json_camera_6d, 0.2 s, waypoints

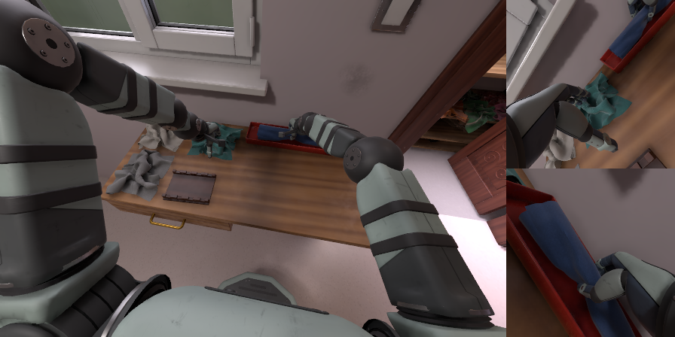R 161 -135 807, -1 50 86, -4 -86 50, 12, tips 14 28 104, 17 54 105, 3 52 105, -11 50 103. L -136 -84 675, 1 56 83, -17 81 -55, 81, tips 12 11 103, 18 -89 104, 4 -90 105, -11 -91 102. Base. Head 10 55. Camera 1410, 0 -57 -82
{"right": {"position": [0.161, -0.135, 0.807], "rotation": [-0.999, 0.030, -0.025, -0.039, -0.863, 0.504], "gripper": 0.012, "thumb": [0.014, 0.028, 0.104], "index": [0.017, 0.054, 0.105], "middle": [0.003, 0.052, 0.105], "ring": [-0.011, 0.050, 0.103]}, "left": {"position": [-0.136, -0.084, 0.675], "rotation": [0.986, 0.134, -0.099, -0.167, 0.815, -0.555], "gripper": 0.081, "thumb": [0.012, 0.011, 0.103], "index": [0.018, -0.089, 0.104], "middle": [0.004, -0.090, 0.105], "ring": [-0.011, -0.091, 0.102]}, "base": [0.000, 0.000, 0.000], "head": [0.175, 0.961]}

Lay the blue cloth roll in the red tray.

{"right": {"position": [0.160, -0.136, 0.806], "rotation": [-0.999, 0.030, -0.025, -0.038, -0.863, 0.504], "gripper": 0.000, "thumb": [0.015, 0.043, 0.098], "index": [0.017, 0.045, 0.102], "middle": [0.003, 0.048, 0.103], "ring": [-0.011, 0.049, 0.102]}, "left": {"position": [-0.136, -0.084, 0.675], "rotation": [0.986, 0.134, -0.100, -0.167, 0.815, -0.555], "gripper": 0.081, "thumb": [0.012, 0.011, 0.103], "index": [0.018, -0.089, 0.104], "middle": [0.004, -0.090, 0.105], "ring": [-0.010, -0.090, 0.102]}, "base": [0.000, 0.000, 0.000], "head": [0.175, 0.961]}
